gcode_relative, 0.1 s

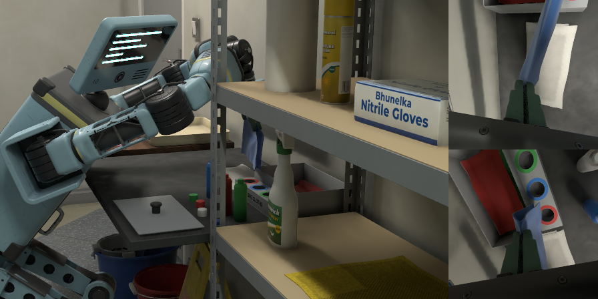R 628 -56 206, 29 -2 -96, -95 -15 -28, 3. L 606 134 205, 30 5 -95, -94 -13 -30, 3. Base. Camera 536 -1976 576, 0 98 -22, 100 0 1

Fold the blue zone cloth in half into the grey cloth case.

T1 G91 G1 X8.5 Y-11.4 Z-0.3 A-0.6 B0.0 C1.2 S0.0
T2 G91 G1 X4.9 Y-11.5 Z0.2 A0.0 B-0.2 C1.1 S0.0
